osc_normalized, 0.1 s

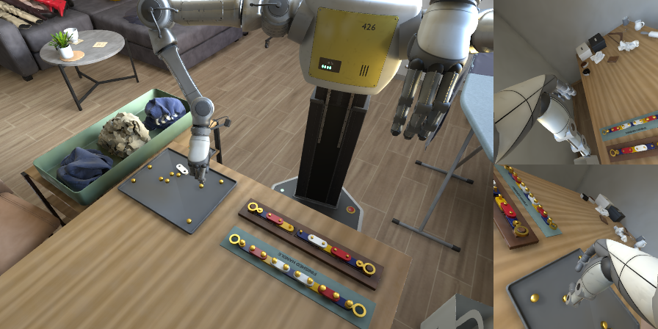R 441 -362 86, 1 0 -100, 97 23 1, 14, tips 16 29 122, 18 72 123, 7 47 80, -11 43 71. L 580 127 582, 0 0 -100, -100 0 0, 104, tips 9 10 133, 25 -112 135, 6 -113 135, -11 -113 131. Base. Camera 1056 45 863, -66 -27 -71, -37 93 -1

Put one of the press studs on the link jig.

[-0.017, -0.129, -0.005, 0.004, -0.003, 0.072, 0.73, 0.000, 0.000, 0.000, 0.000, 0.000, 0.000, 0.000, 0.000, 0.000, 0.000, 0.000, 0.000, 0.000, 0.000, 0.000, 0.000, 0.000, 0.000, -1.00, 0.000, 0.000, 0.000, 0.000, 0.000, 0.000, 0.000, 0.000, 0.000, 0.000, 0.000, 0.000, 0.000, 0.000, 0.000]
